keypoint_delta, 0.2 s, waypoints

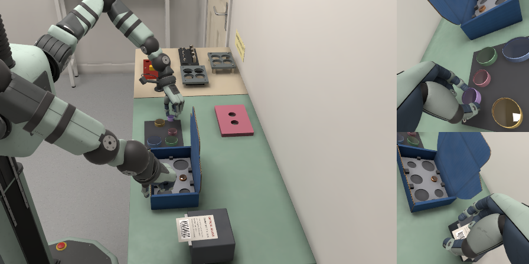R -84 691 653, -19 98 7, 77 10 63, 22, tips 13 15 104, 13 63 105, 6 37 63, -9 34 55. L -75 829 1161, -11 98 -13, -72 1 69, 13, tips 13 -21 104, 13 -56 105, 6 -37 60, -9 -34 53. Base. Camera 878, 2 61 79, 100 -3 0

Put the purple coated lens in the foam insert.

R499500499504500504497499499i500499500m500500500r500500500 L498464478510500490491500508t501489497i501509498m500500498r500500498 B500500500
